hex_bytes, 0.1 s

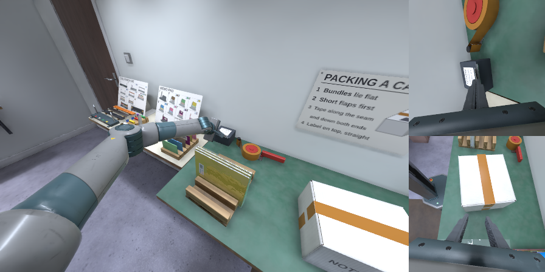R 669 410 47, -33 91 27, 63 0 78, 50. L 99 540 757, 41 65 64, -35 76 -55, 0. Base. Camera 637, 0 59 80, 100 0 0

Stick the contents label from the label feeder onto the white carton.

8008008008008008009C380376F7B2800800800FFF800800800
